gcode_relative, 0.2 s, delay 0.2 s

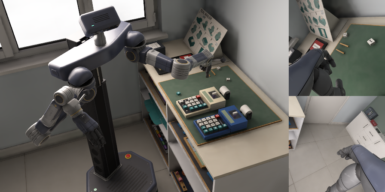R 277 -365 319, 1 0 -100, 100 1 1, 96, tips 15 -12 123, 21 106 124, 4 106 125, -13 107 122, -28 104 102. L 339 601 110, 0 -1 -100, 45 -89 1, 20, tips 17 -22 107, 17 -71 108, 6 -43 74, -10 -40 66, -21 -39 59. Base. Camera 1175 -1051 1406, -50 60 -62, 80 60 -7

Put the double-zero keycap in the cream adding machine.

T2 G91 G1 X-6.5 Y44.2 Z0.3 A0.1 B-0.1 C-6.9 S19.8
